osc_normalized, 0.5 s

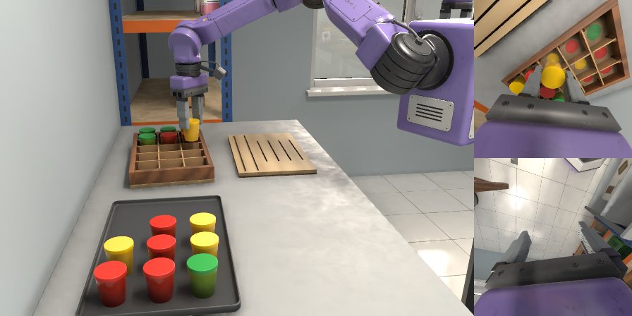R 382 -398 301, 0 0 -100, 0 100 0, 94. L 497 514 111, 0 0 -100, -39 92 0, 44. Base. Camera -525 1014 425, 79 -50 -35, -53 -85 -1

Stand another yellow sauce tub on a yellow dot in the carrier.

[0.000, 0.000, 0.000, 0.000, 0.000, 0.000, -1.00, 0.003, -0.001, -0.252, 0.000, 0.000, 0.000, 0.11, 0.000, 0.000, 0.000]
